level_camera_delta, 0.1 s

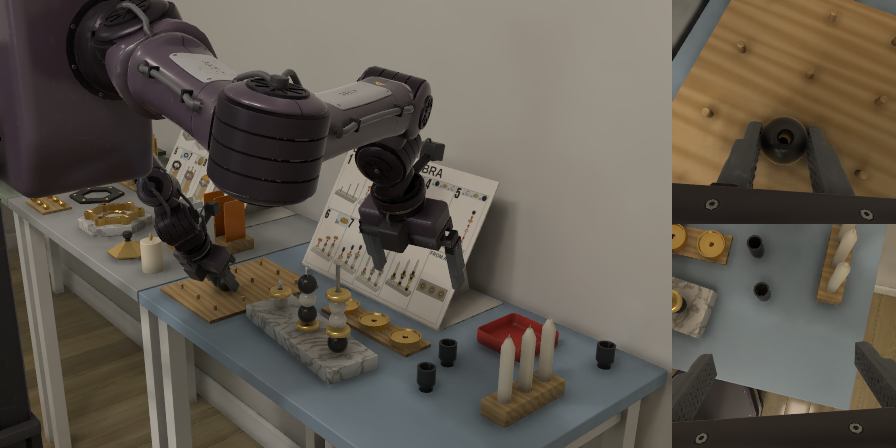R 113 439 1028, 23 90 36, 84 0 -55, 110. L -228 683 1529, 33 80 50, 84 0 -55, 34. Base. Camera 709, 0 34 94, 100 0 0

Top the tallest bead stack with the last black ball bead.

R500500500 L500494500500500500494 B500500500
